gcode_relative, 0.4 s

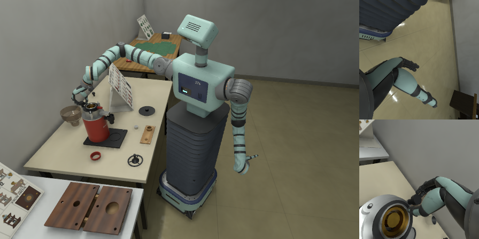R 458 -524 994, -1 0 -100, 68 -74 -1, 36, tips 12 15 104, 17 63 105, 3 64 105. L -131 396 653, -89 45 7, 30 49 82, 81, tips 13 10 103, 18 -89 104, 3 -90 105. Base. Camera 894 466 1633, -65 -44 -62, -59 81 5

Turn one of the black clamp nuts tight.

T1 G91 G1 X-0.4 Y0.5 Z0.6 A-0.2 B-0.3 C29.7 S36.0
